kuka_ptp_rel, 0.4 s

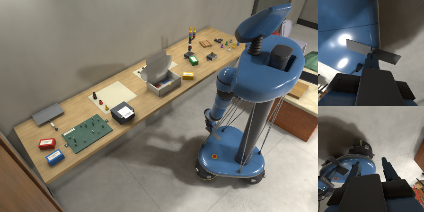R joints 33 -2 80 -5 -99 -13, 274 -367 418, -35 12 -93, -34 -94 0, 62. L joints -54 13 40 17 -61 116, 228 -82 316, -27 -6 -96, 92 -32 -24, 2. Torso joints 430. Base. Camera -269 1313 2049, 45 -55 -70, -80 -60 -4

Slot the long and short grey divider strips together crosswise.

L: PTP_REL {A1 -1.03, A2 0.70, A3 -0.70, A4 -0.66, A5 0.97, A6 1.68}
L: GRIP(0.0)
